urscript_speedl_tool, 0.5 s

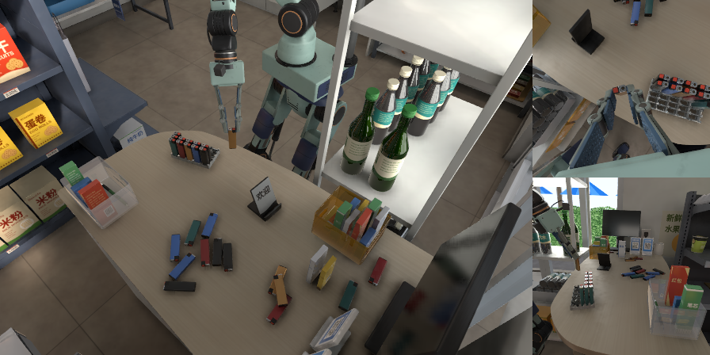R -103 725 797, 5 87 -48, -99 -3 -15, 22. Base. Camera 866, 0 77 63, 100 0 0

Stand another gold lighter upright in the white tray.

speedl(in_tool([-0.111, 0.192, 0.000, -0.46, 0.29, 0.77]), a=5)
rq_move(230)
set_base([0.000, 0.000, 0.000])
